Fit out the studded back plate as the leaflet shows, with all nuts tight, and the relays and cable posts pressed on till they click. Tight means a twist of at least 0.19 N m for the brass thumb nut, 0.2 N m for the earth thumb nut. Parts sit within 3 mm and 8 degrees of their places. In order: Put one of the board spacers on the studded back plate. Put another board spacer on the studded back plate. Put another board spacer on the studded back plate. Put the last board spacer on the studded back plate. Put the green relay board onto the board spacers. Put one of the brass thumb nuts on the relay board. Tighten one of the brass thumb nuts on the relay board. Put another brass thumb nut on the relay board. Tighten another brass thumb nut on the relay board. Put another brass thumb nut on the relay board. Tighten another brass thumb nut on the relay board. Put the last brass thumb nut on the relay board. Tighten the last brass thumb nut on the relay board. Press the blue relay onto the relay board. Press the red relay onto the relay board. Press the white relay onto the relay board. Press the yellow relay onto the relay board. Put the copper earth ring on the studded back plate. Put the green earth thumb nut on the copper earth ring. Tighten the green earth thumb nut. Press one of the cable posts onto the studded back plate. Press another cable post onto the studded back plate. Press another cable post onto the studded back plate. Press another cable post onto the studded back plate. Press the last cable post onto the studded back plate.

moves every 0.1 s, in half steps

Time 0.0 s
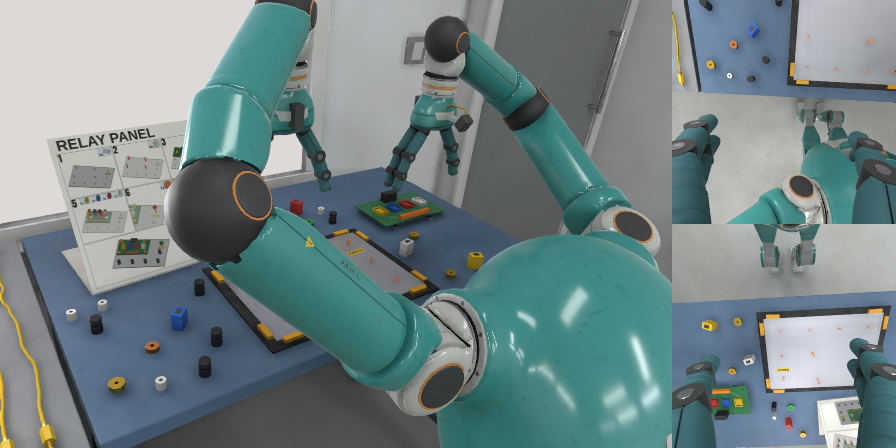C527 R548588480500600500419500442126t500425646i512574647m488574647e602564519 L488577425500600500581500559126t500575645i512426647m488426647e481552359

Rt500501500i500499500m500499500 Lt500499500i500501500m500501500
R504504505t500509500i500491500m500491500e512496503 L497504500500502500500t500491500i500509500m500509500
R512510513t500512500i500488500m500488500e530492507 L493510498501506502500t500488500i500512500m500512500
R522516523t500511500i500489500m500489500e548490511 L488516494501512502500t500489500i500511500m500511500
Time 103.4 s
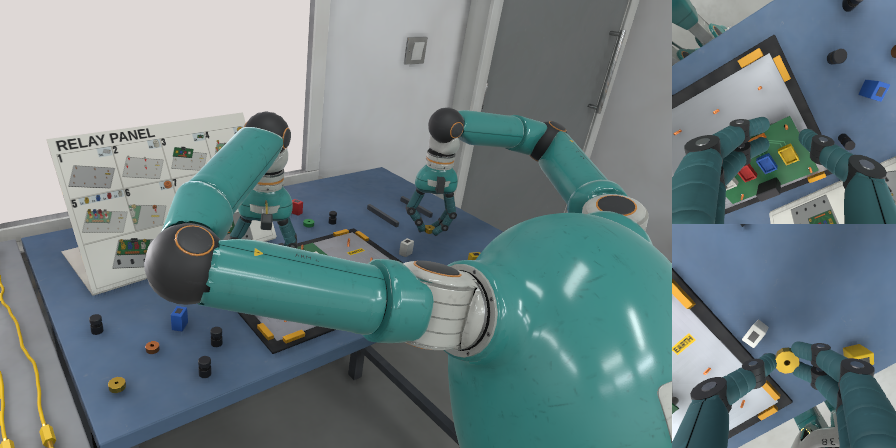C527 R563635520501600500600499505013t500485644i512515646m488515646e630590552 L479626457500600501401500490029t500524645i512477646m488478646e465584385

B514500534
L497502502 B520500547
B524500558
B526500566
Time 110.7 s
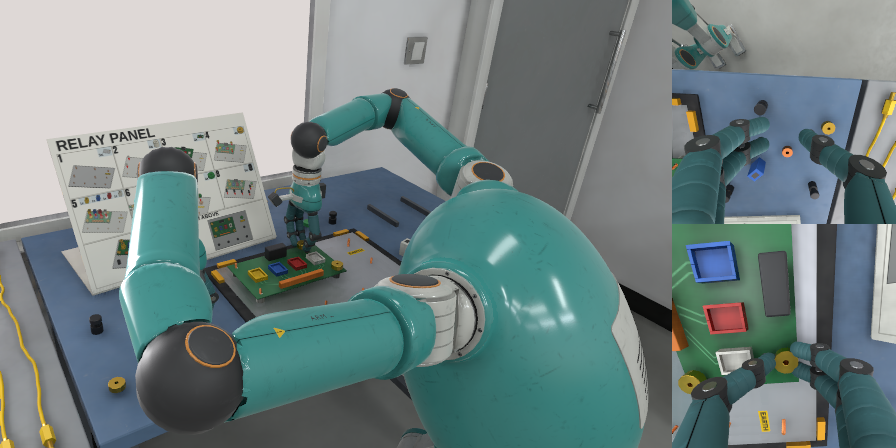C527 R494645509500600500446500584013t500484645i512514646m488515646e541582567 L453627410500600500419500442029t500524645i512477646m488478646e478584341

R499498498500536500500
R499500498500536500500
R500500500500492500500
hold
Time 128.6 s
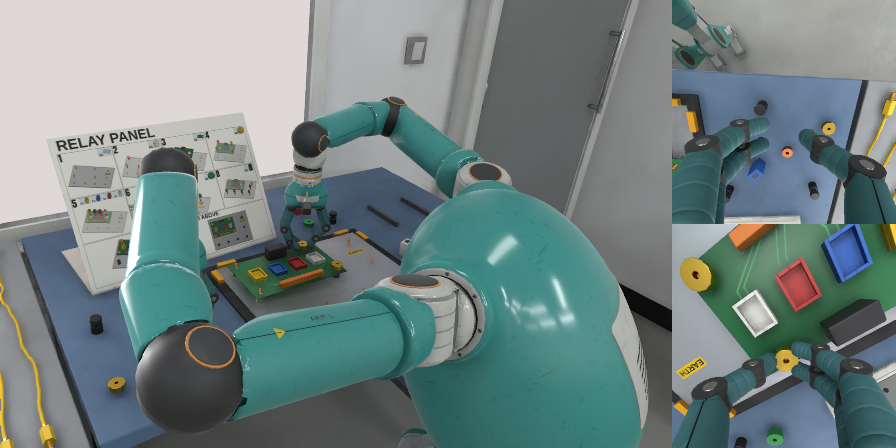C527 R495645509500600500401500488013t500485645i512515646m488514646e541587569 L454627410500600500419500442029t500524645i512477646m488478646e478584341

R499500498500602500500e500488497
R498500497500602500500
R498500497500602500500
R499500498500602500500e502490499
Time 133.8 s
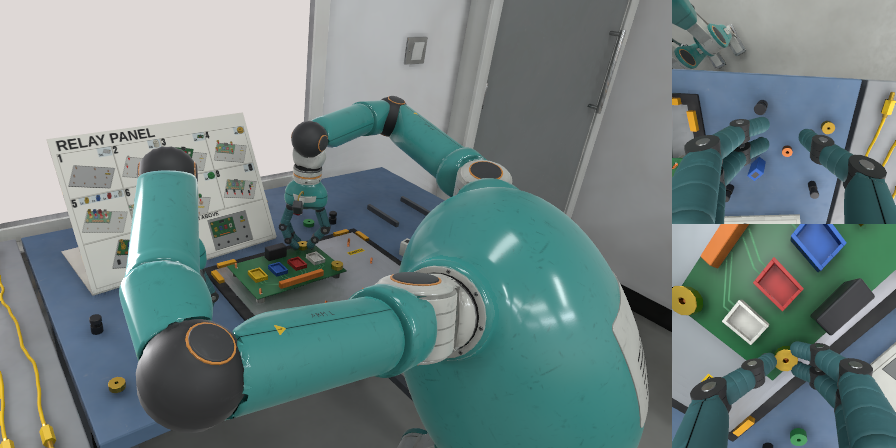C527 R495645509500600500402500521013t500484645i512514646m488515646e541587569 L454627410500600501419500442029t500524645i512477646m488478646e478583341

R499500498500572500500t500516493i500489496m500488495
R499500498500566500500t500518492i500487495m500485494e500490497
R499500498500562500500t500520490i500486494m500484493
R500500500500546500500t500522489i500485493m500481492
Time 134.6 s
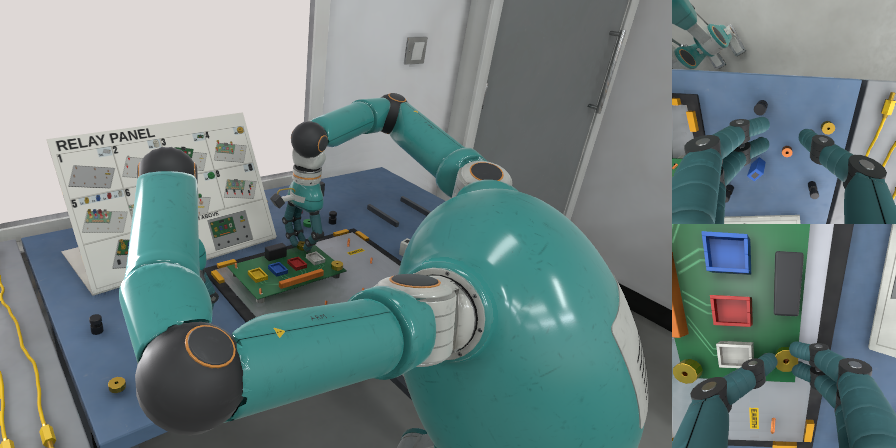C527 R494645509500600500433500574012t500485644i512513646m488515646e541585568 L453627410500600501419500442029t500524645i512477646m488478646e478584341

R500500500500522500500
R500500500500522500500
R500500500499522498500
R500500500499524498500
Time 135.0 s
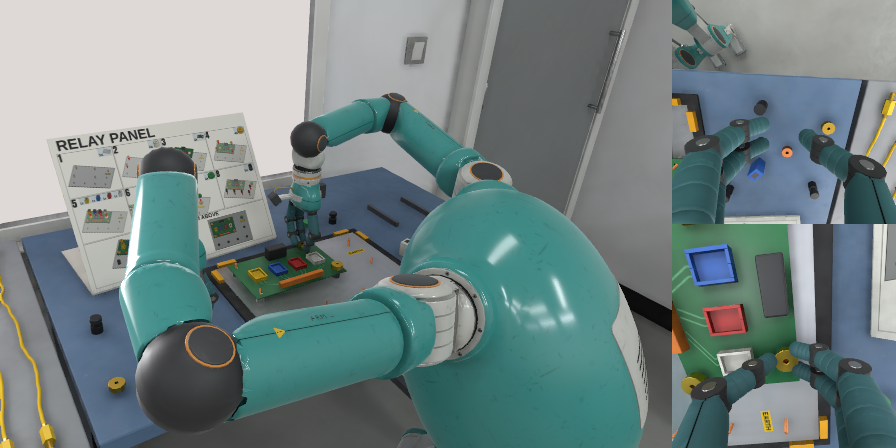C527 R494645509501600500448500585012t500485644i512513646m488515646e541585568 L453627410500600501419500442029t500524645i512477646m488478646e478584341

R500500500500524500500
R500500500500522500500
R500500500500496500500
hold
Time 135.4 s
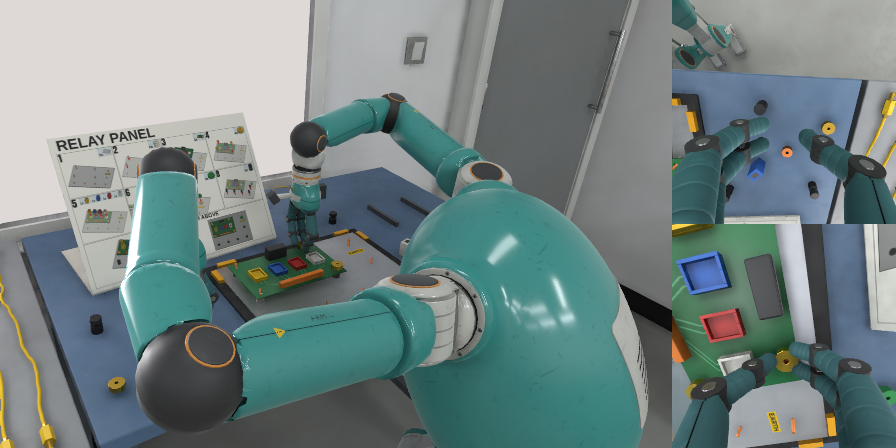C527 R494645509500600500452500588012t500485644i512513646m488515646e541585568 L453627410500600501419500442029t500524645i512477646m488478646e478584341

hold
hold
hold
Rt500517493i500489496m500485495 L492502499500496500500
Rt500506498i500496499m500495499 L485506496499490498500
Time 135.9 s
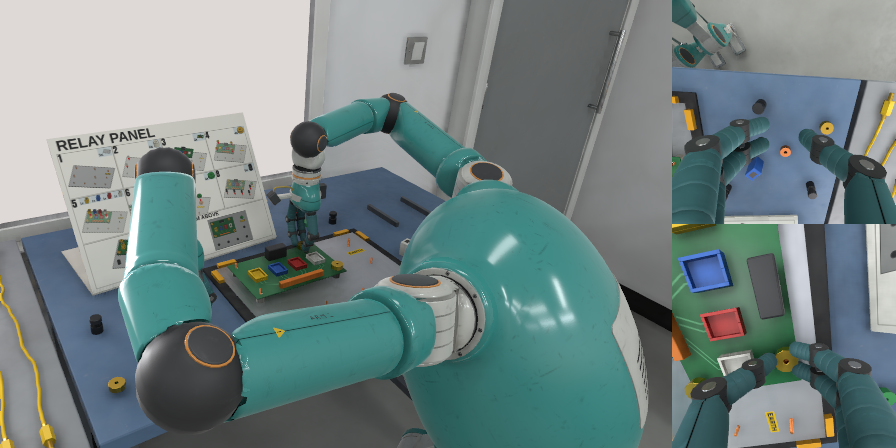C527 R494645509500600500452500587012t500484644i512513646m488515646e541585568 L453627410500600501419500441029t500524645i512477646m488478646e478584341

Rt500499500i500501500m500501500 L476510495499484498500
R500498500 L468512494500478500500
R501484502t500499500i500501500m500501500 L460516493500478500500
R503470508500498500500t500498500i500502500m500502500 L453518491500478500500
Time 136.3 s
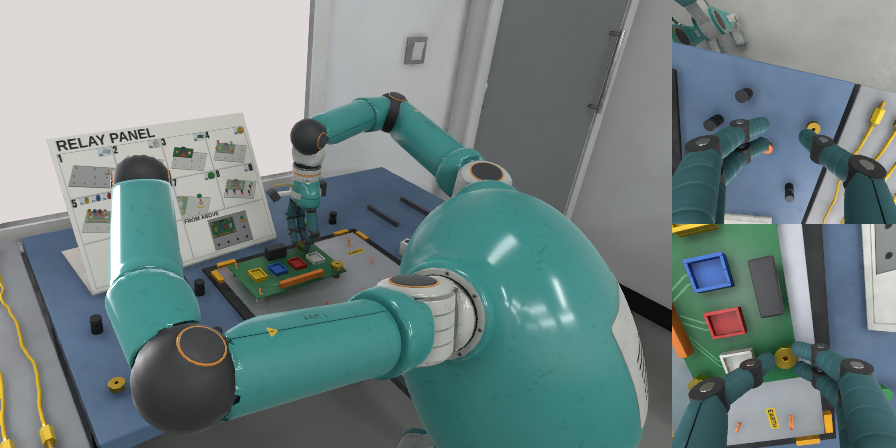C527 R494642509500600500452500588017t500482645i512515646m488517647e541584568 L445630408501600500430500428029t500524645i512477646m488478646e476586342

R505470534500488500500t500494500i500506500m500506500 L450520490501476502500
R507478562500474500500t500495500i500507500 L448520491501476502500
R505486586500460500500t500496500 L451522492500478500500
R498492597500448500500 L454524492498478501500
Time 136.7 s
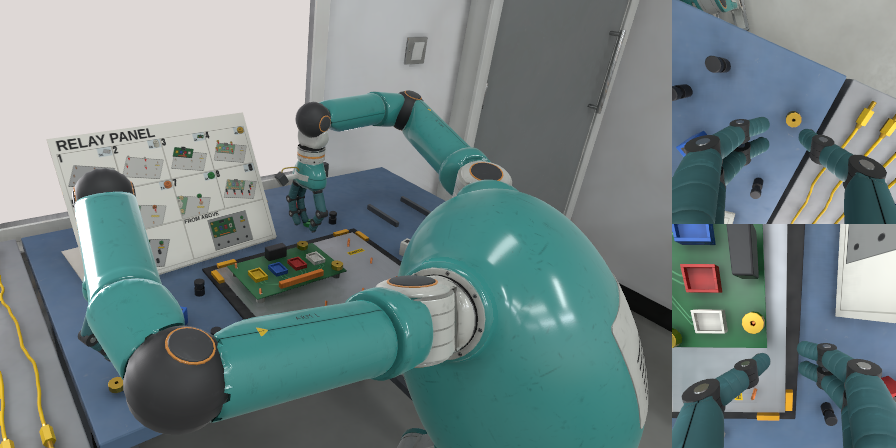C527 R495638524500600500433500574028t500477645i512522646m488523647e550584573 L434635406501600500444501417029t500524645i512477646m488478646e474588344

R485494599500442500500 L462522493498478501500
R473496598500440500500t500499500e530506513 L474522495500478500500
R461498595500440500500i500501500e511502504 L486520495501482502500
R451498592501440502500 L496516498501488502500
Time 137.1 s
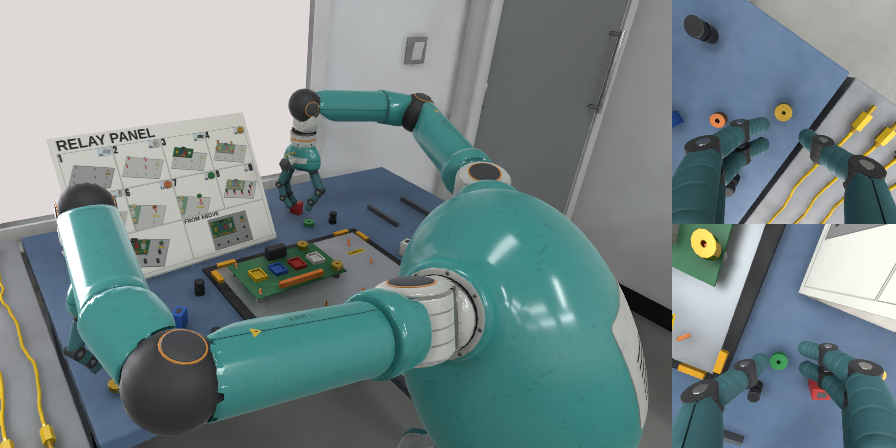C527 R490637543501600499409501543029t500476645i512522646m488523647e557585576 L429639405500600500456500410029t500524645i512477646m488478646e472590345

R444498585501440502500 L500508500500494500500
R439496581501440502500
R432498579501440502500
R431498575503440500500
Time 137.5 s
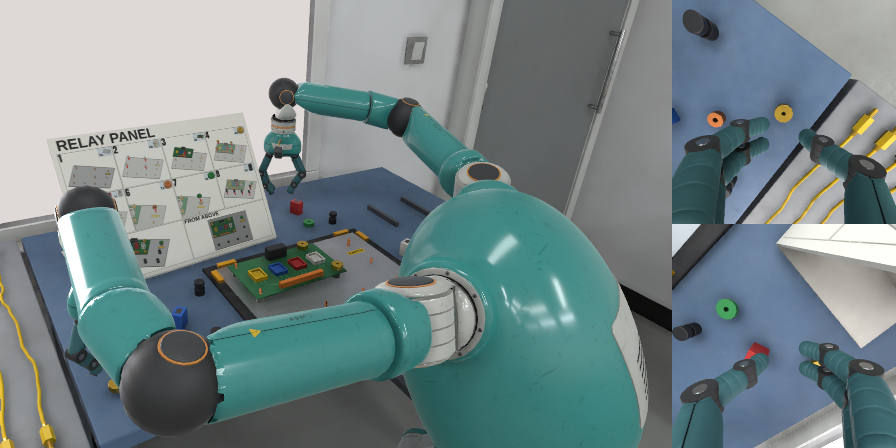C527 R475637564501600499400501493030t500476645i512523646m488523647e550588574 L429640405500600500459500409029t500524645i512477646m488478646e472590345

R431502567503440500500
R437506560502442503500
R456514541502454503500e460506477
R476518521502468503500e479502488
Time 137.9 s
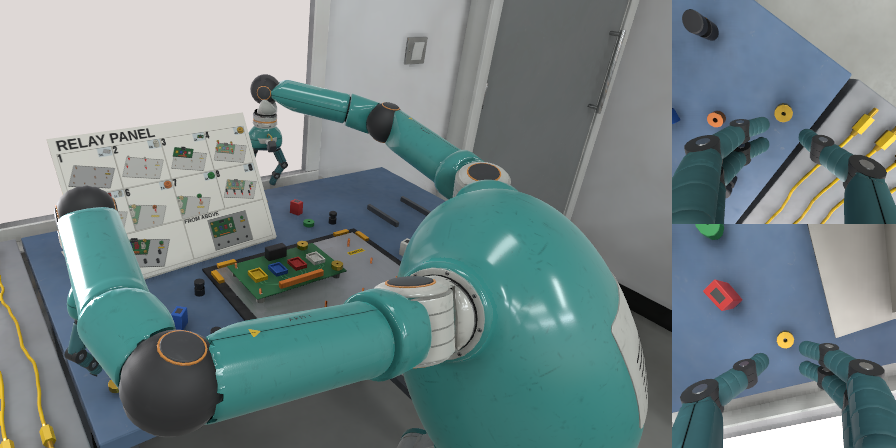C527 R464639575501600499410501457030t500476645i512523646m488523647e538591568 L429640405500600500458500409029t500524645i512477646m488478646e472590345

R489514508501482502500 L500500500
hold
hold
hold
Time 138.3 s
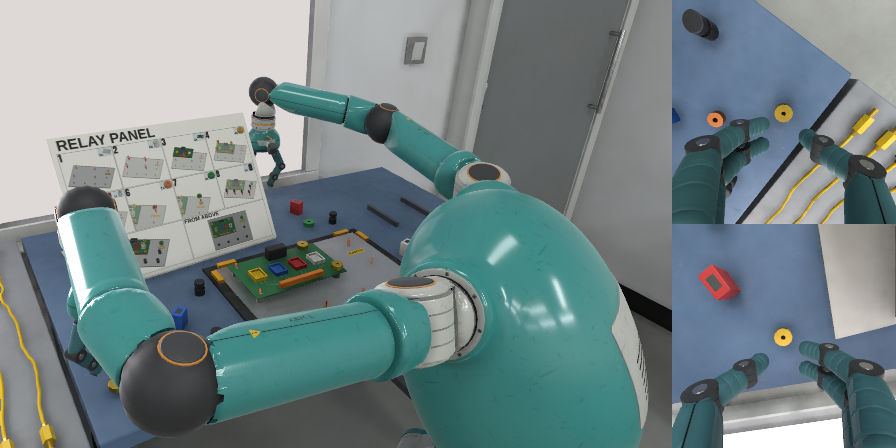C527 R463640575501600499412500452030t500476645i512523646m488523647e537591567 L429640405500600500458500409029t500524645i512477646m488478646e472590345

L505514496
L509528496
L508538494
L508542494
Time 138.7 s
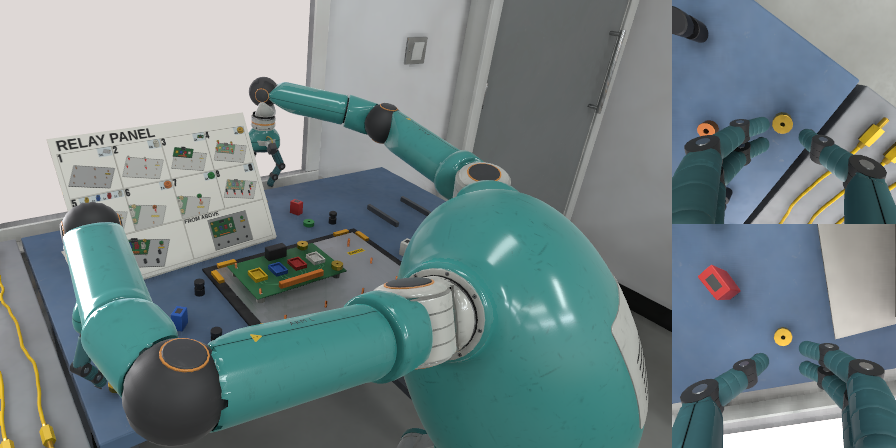C527 R463640575500600500412500452030t500476645i512523646m488523647e537591567 L430647404500600500458500409029t500524645i512477646m488478646e473591344

L505538496
L502528499
L500516500
hold
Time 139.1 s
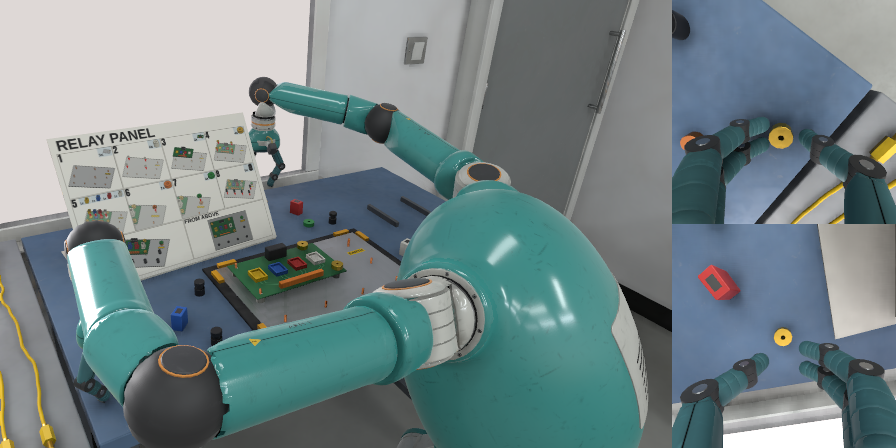C527 R463640575500600500412500452030t500476645i512523646m488523647e537591567 L431652404500600500458500409029t500524645i512477646m488478646e474593343

hold
Lt500496500i500504500m500504500
Lt500489500i500511500m500511500
Lt500494498i500504499m500504499
Lt500498500i500502500m500502500
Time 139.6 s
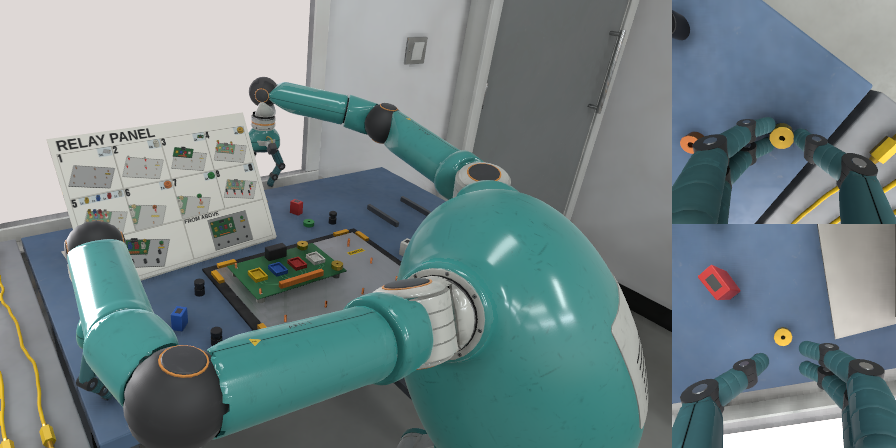C527 R463640575500600500412500452030t500476645i512523646m488523647e537591567 L431652404500600500458500409018t500518645i512483646m488483646e474593343

Lt500495498i500504499m500504499
Lt500485495i500512496m500512496
Lt500477490i500518493m500518493
Lt500477489i500518493m500519492
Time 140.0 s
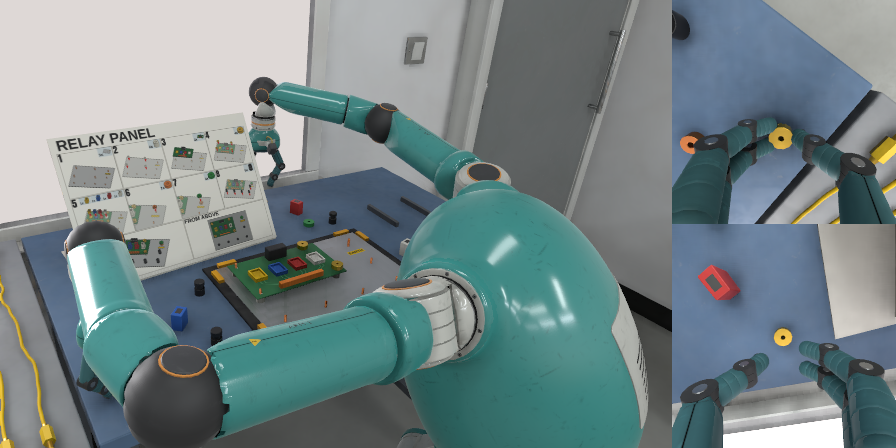C527 R463640575500600500412500452030t500476645i512523646m488523647e537591567 L431652404500600500458500409013t500515645i512485646m488484646e474593343

Lm500519492
hold
hold
Li500517493
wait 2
L501482502e501488502
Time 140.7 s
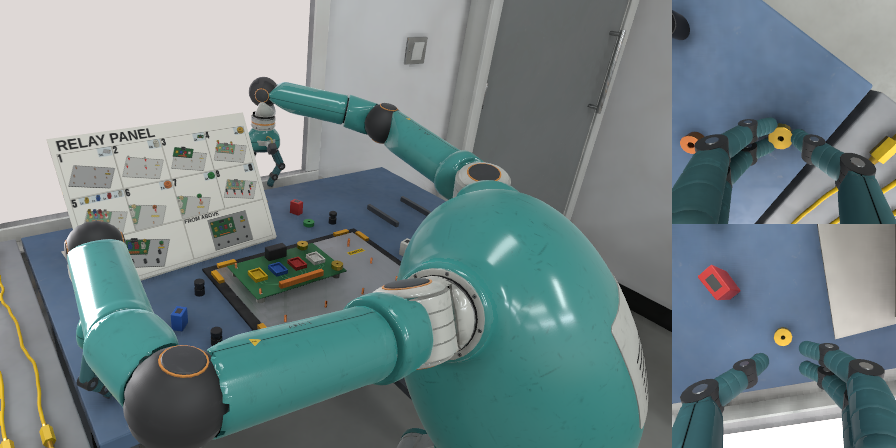C527 R463640575500600500412500452030t500476645i512523646m488523647e537591567 L431652404500600500458500409013t500515645i512485646m488484646e474593343

L504464505500496500500
L516450521500478500500
L530446540500456500500
L546458558500432500500
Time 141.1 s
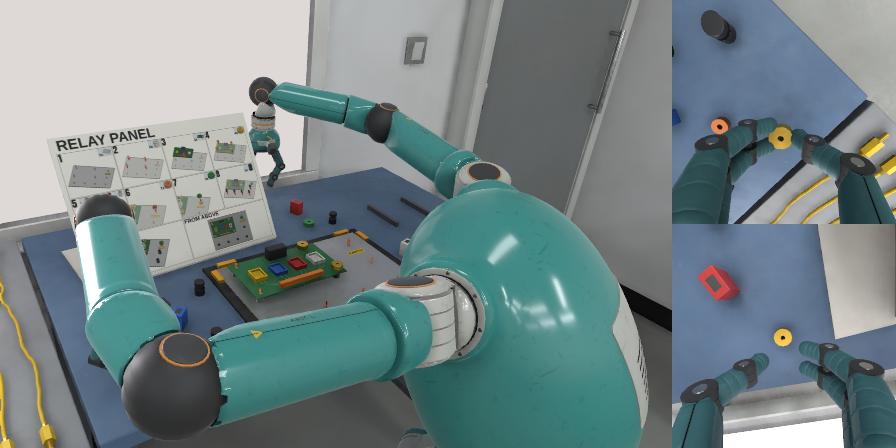C527 R463640575500600500412500452030t500476645i512523646m488523647e537591567 L434642409500600500475500403013t500515645i512485646m488484646e473590345

L555476569500414500500
L557486572502408499500
L558492574502406499500e473496543
L559494575500404497500e473482550
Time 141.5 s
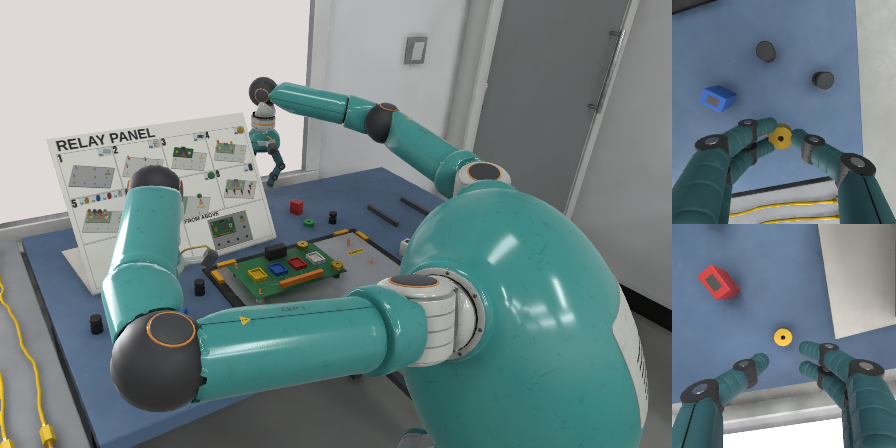C527 R463640575501600500412500452030t500476645i512523646m488523647e537591567 L447638424499600500540500409013t500515645i512485646m488484646e467589353

L559494575502406499500e475476554
L558494574502406499500e479468558
L558494574502404499500e483460563
L559492575502404499500e491442567
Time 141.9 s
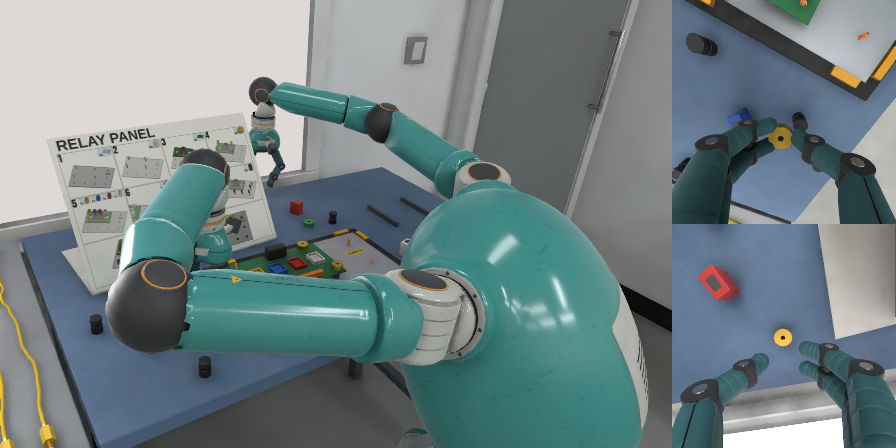C527 R463640575501600500412500452030t500476645i512523646m488523647e537591567 L460637441500600500591500458013t500515645i512485646m488484646e462582366

L561494574502404499500e494446575
L561494574502402499500e492464579
L558498574502398499500e493474580
L551504567502402499500e497480575
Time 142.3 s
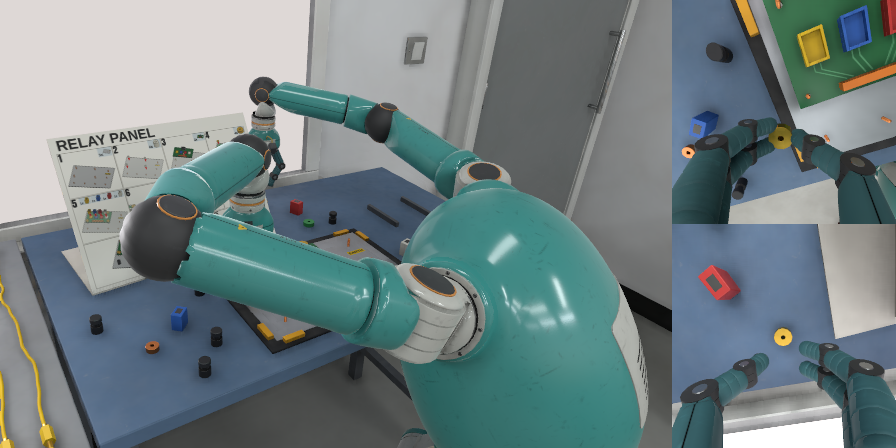C527 R463640575500600500412500452030t500476645i512523646m488523647e537591567 L473636457500600500595500530013t500515645i512485646m488484646e461573384

L534516545502420499500e500488553
L517522522502442499500
L506514505501470502500
hold
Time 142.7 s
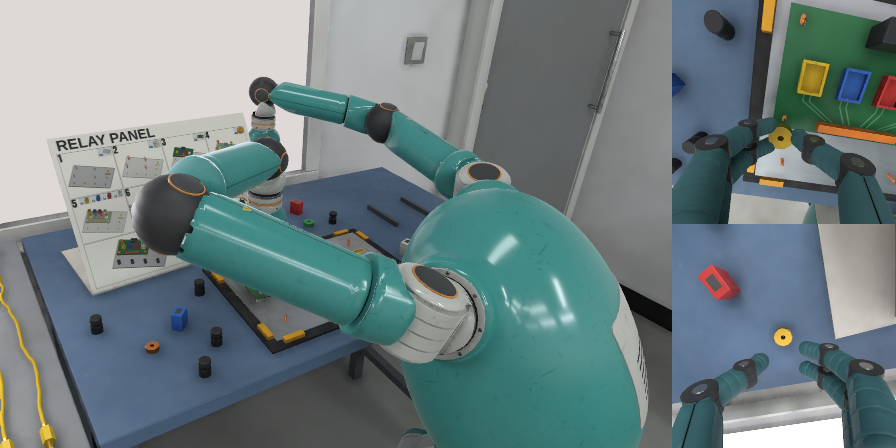C527 R463640575500600500412500452030t500476645i512523646m488523647e537591567 L478639463500600500573500568013t500515645i512485646m488484646e461571392

L500500500
hold
L498500501
L498500504
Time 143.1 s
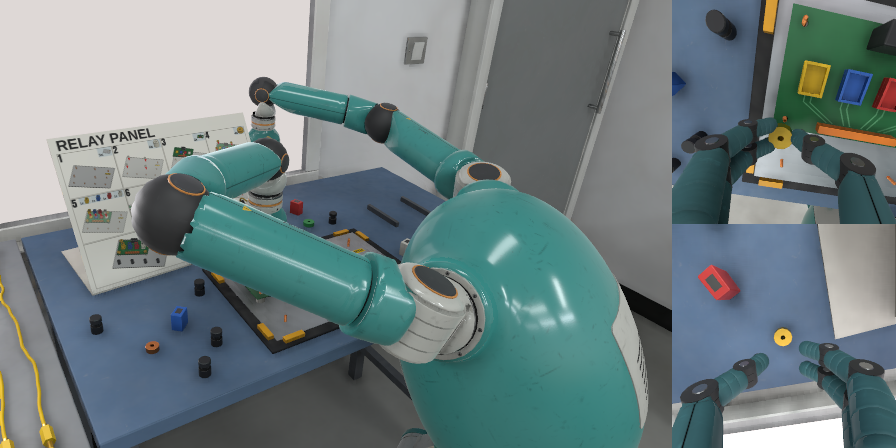C527 R463640575500600500412500452030t500476645i512523646m488523647e537591567 L478639464499600500573500569013t500515645i512485646m488484646e461571392

L498500507
L497500510
L497502510
L498506504
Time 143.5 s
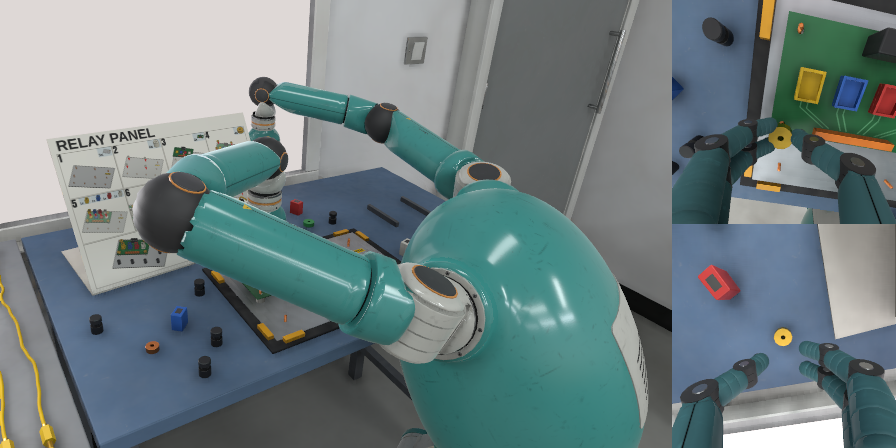C527 R463640575500600500412500452030t500476645i512523646m488523647e537591567 L478640466500600500573500569013t500515645i512485646m488484646e461572393

L498508501
L498508501
L500510500
L500510500
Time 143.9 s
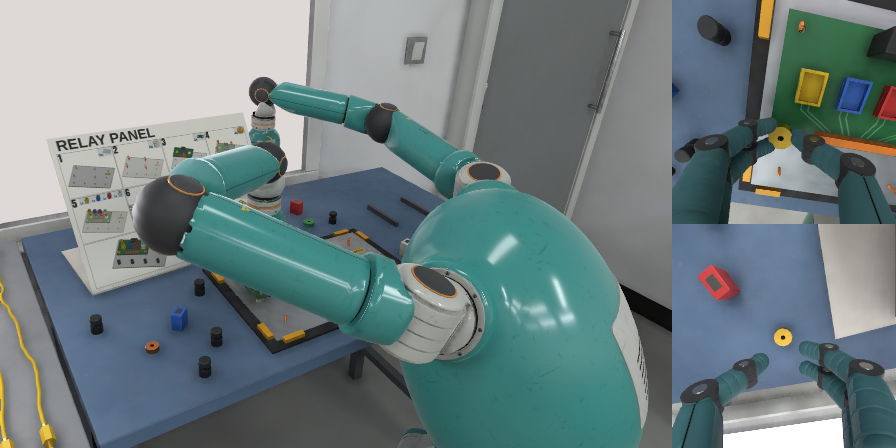C527 R463640575500600500412500452030t500476645i512523646m488523647e537591567 L478642466499600500573500569013t500515645i512485646m488484646e460573394

L500510500
L500510500
L500510500
L500508500
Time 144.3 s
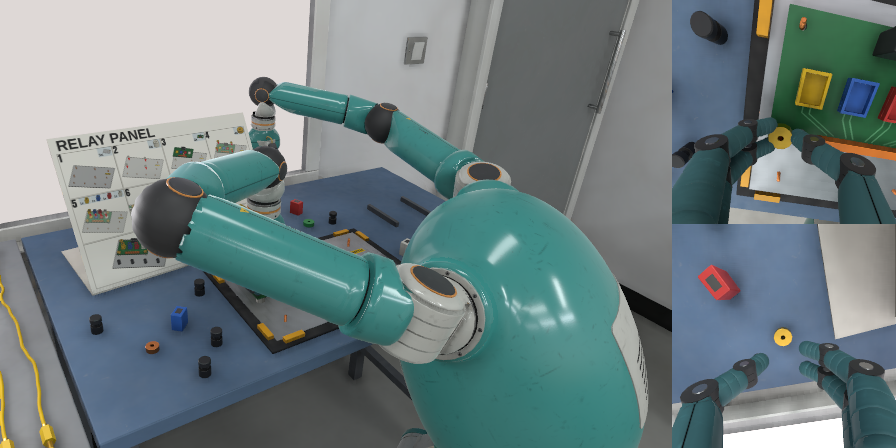C527 R463640575500600500412500452030t500476645i512523646m488523647e537591567 L477644466500600500573500569013t500515645i512485646m488484646e460574394

L500508500
hold
hold
hold
L500500500500546500500
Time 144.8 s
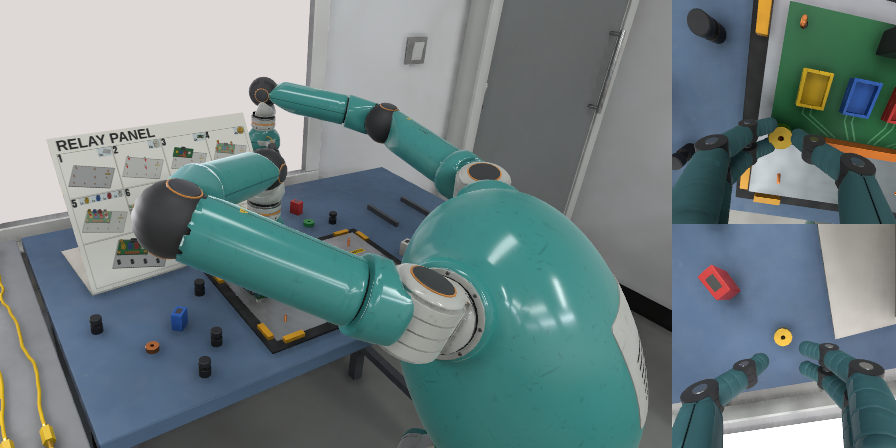C527 R463640575500600500412500452030t500476645i512523646m488523647e537591567 L477645466499600500573501569013t500515645i512485646m488484646e460574394

L502500499500592500500
L502500499500608500500e495516496
L500500497499608498500
L499500498499608498500e497510500
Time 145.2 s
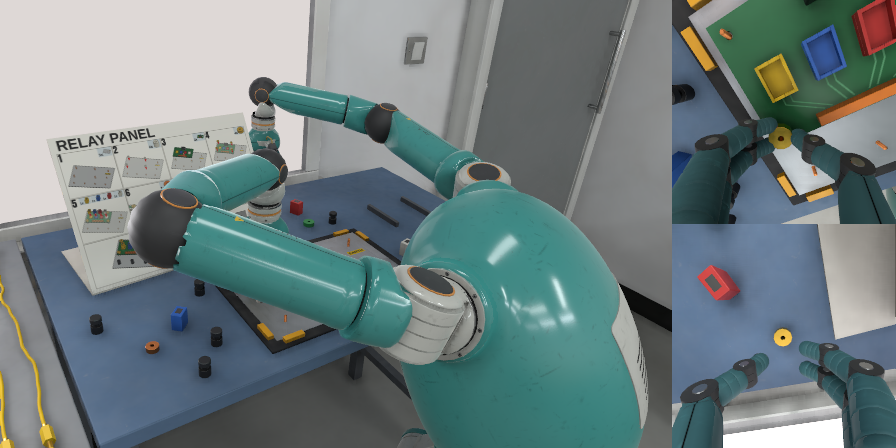C527 R463640575500600500412500452030t500476645i512523646m488523647e537591567 L478645465500600500600500500013t500515645i512485646m488485646e458578393

L499500498500608500500
L499500498500610500500
L499500498500610500500
L497500500500608500500e497512500
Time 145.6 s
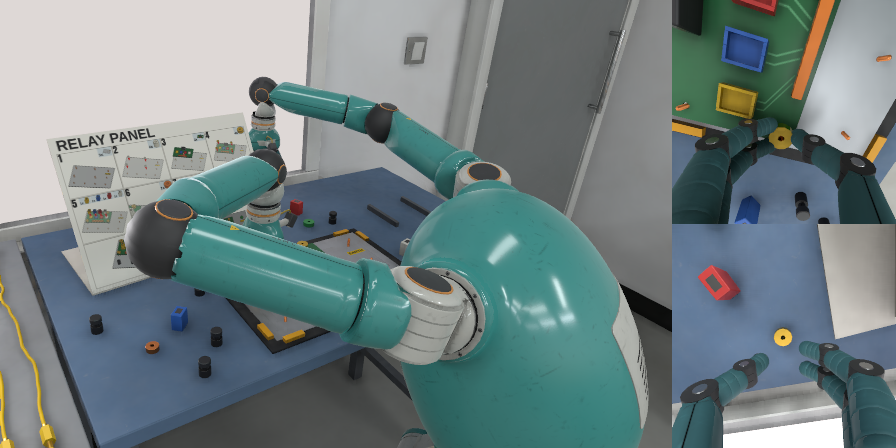C527 R463640575500600500412500452030t500476645i512523646m488523647e537591567 L478645465500600500567500426013t500515645i512485646m488485646e457581393

L498500501500608500500
L498500501498608501500
L498500501498608501500e497512502
L498500501500610500500
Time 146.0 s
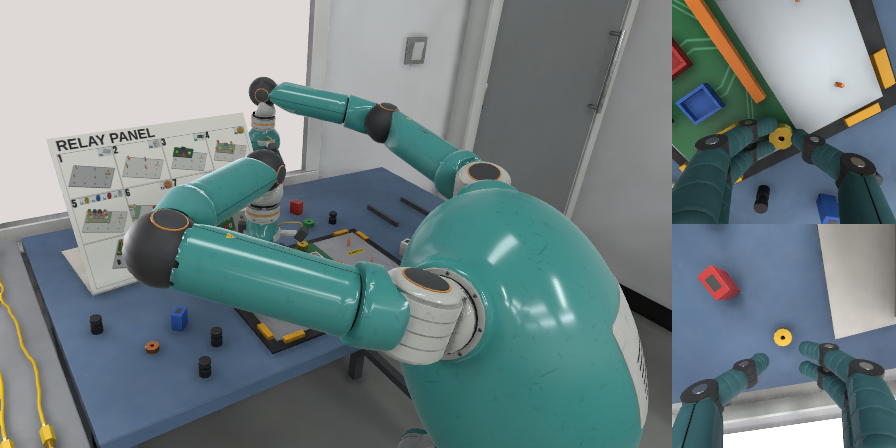C527 R463640575500600500412500452030t500476645i512523646m488523647e537591567 L477645464500600500492500400013t500515645i512486646m488485646e457584393

L498500501500610500500
L498500504498608501500e498508504
L500500503498608501500
L500500503498610501500
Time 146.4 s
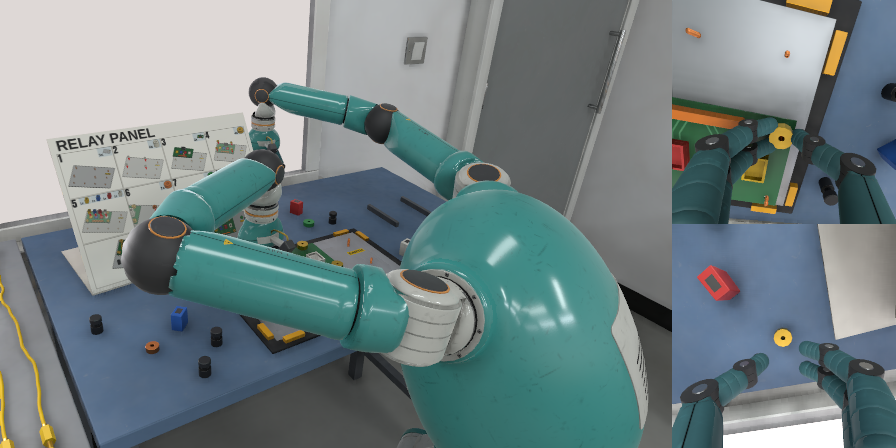C527 R463640575501600500412500452030t500476645i512523646m488523647e537591567 L477645465500600500422500438013t500515645i512486646m488485646e456587393

L500500503498610501500
L501500504500610500500e498508504
L501500504500610500500
L501500504498610501500
